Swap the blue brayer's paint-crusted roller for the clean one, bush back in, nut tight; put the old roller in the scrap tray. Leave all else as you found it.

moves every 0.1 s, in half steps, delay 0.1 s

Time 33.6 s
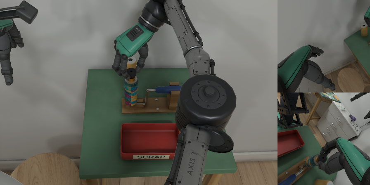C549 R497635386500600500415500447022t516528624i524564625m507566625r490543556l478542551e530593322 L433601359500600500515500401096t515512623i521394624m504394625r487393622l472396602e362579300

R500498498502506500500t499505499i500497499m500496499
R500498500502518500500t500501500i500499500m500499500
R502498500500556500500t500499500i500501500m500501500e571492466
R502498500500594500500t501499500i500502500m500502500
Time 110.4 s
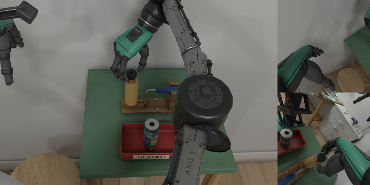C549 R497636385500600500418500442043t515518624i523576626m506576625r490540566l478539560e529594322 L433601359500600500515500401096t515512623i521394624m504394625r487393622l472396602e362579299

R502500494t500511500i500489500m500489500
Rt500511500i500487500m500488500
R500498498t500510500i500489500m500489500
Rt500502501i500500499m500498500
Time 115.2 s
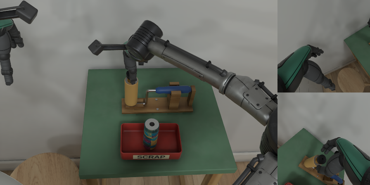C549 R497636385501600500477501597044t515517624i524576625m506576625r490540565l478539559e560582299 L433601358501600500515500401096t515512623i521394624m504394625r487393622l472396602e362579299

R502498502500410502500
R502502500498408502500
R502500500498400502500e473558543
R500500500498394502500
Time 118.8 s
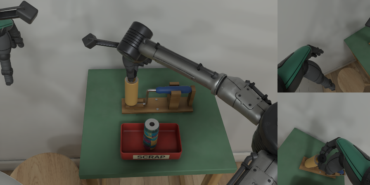C549 R497636385499600500520501598022t515527624i524564625m507564625r490542557l478542551e556583303 L433601359500600500515500401096t515512623i521394624m504394625r487393622l472396602e362579300

R498498500498610498500
R498498498498610498500
R498498498498610498500e407498551
R498500498498608498500e401490543
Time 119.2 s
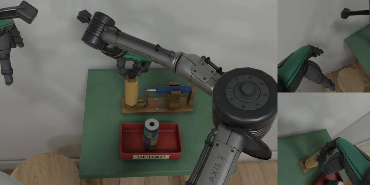C549 R497636385499600500585501553022t515527624i524564625m506564625r490543556l478542551e540580314 L433601359500600500515500401096t515512623i521394624m504394625r487393622l472396602e362579299

R498500498498608498500e399488533
R498498498498610500500e403504529
R498500498498602500500e409510521
R498498498500562500500
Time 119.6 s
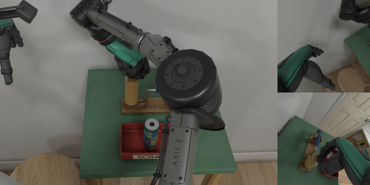C549 R497636385500600500597500474022t515527624i524564625m506564625r490543556l478542551e520579322 L432600359500600500515500401096t515512623i521394624m504394625r487393622l472396602e362579299

R498496500500522500500
Rt504510498m500498499
Rt505511497i498493498m500497499
Rt505512497
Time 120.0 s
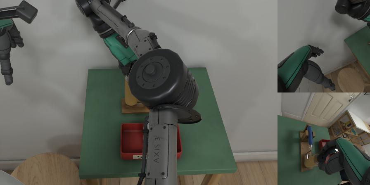C549 R497636385500600500586500449021t513528624i524565625m506562625r490543556l478542551e512581323 L433601359500600500515500401096t515512623i521394624m504394625r487393622l472396602e362579300

hold
hold
R502496498
hold
hold
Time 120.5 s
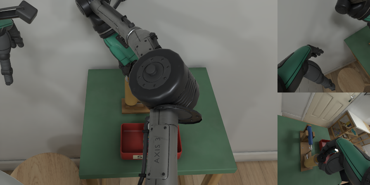C549 R497636385500600500586500449021t513528624i524565625m506562625r490543556l478542551e512581323 L432601359500600500515500401096t515512623i521394624m504394625r487393622l472396602e362579300

hold
R502498500500494500500t503506499i499496499m500499500
R502498500500486500500t501500500i500499500m500499500
R502498500502464500500t500499500i500501500m500501500e524472489
R502496500502442500500t500499500i500502500m500502500
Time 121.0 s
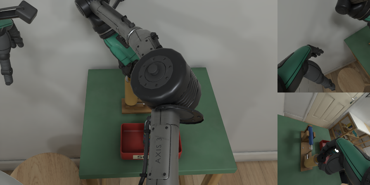C549 R497636385500600499588500453022t514527624i524565625m506562625r490543556l478542551e513580323 L432601359501600500515500401096t515512623i521394624m504394625r487393622l472396602e362579300

R500496498500432500500t499499500i500503500m500503500
R500500498500430500500t499499500i500503500m500503500
R500500500500428500500t500493500i500507500m500511500r500500503l501498502e551474475
R500500500500434500500t501494500m500509500r500499504l500499503
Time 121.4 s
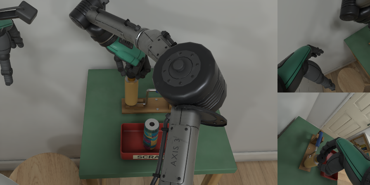C549 R497636385500600500600500499027t514524624i524568626m506565625r490543556l478542551e523573319 L433601358500600500515500401096t515512623i521394624m504394625r487393622l472396602e362579299

R500498498500460500500t501496500r500498507l501498506
Rl500500504
R498500498500498500500r500500503l500500502
Rt501500500r500500502l500500502
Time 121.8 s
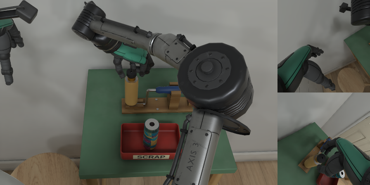C549 R497636385500600500595500530040t514519624i524574625m506574625r490541563l478540556e530570315 L433600359501600500515500401096t515512623i521394624m504394625r487393622l472396602e362579300

R500500502t501504500i500497500m500498500r500500503l501499503
R500498504500492500500t501509500i500491500m500492500
R498498506500486500500t500512500i500488500m500489500
R498498504502488500500t500511500i500489500m500489500
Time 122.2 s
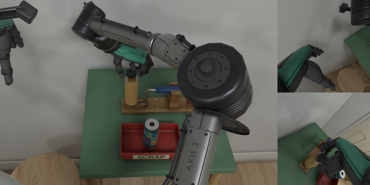C549 R497636385500600499594500533033t515523624i524571626m506571625r490541566l479539559e530571315 L433601359500600500515500401096t515512623i521394624m504394625r487393622l472396602e362579300

Rt500502500i500499500m500499500
R500500500500500500500t501511497i499494498m500496498r500500499l500500499
Rt502524491i498488495m500490495r500500497l500500497
Rt503532486i497482493m500485493
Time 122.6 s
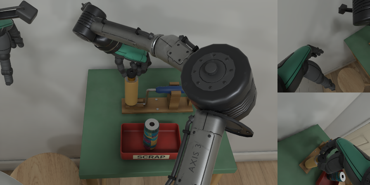C549 R497636386500600500593500537023t515527625i524565626m506566626r490541566l479539559e531571315 L433601358500600500515500401096t515512623i521394624m504394625r487393622l472396602e362579300

R500498498r500500497l501500497
R502498492500508500500t503531487i497482494m499483493r500500497l501501498
R502498488500516500500l501501498
R502498492500526500500m500484493r500500497l500500498
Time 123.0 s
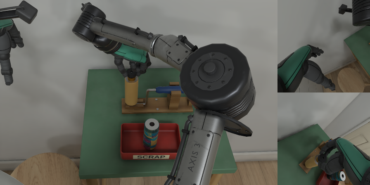C549 R497636386500600500594500535020t515529624i525564625m506565625r490541562l479539556e530571315 L433601359500600500515500401096t515512623i521394624m504394625r487393622l472396602e362579300

R502498496500536500500t506532487l500500498
R500498496500540500500r500500497l500500498e470502511
R500498496500538502500
R500498496500538502500t510533486r499501498l500501498
